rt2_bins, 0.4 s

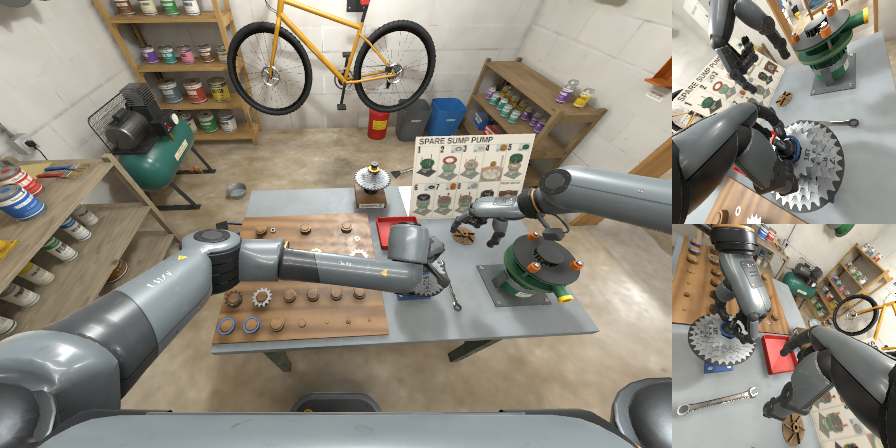R 503 -357 208, 0 -1 -100, 61 80 -1, 50, tips 16 1 124, 28 91 125, 6 44 75, -13 40 66. L 451 -232 138, 0 -3 -100, -69 72 -2, 20, tips 17 -21 108, 26 -70 109, 6 -44 67, -13 -42 60. Base. Head 0 50. Camera 126 0 706, 64 0 -77, 0 -100 0

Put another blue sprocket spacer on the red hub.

0 128 128 128 128 128 128 123 128 128 128 128 128 128 128 128 128 128 128 128 127 129 120 138 137 128 242 128 127 128 127 129 127 128 127 127 128 128 127 128 128 128 128 128
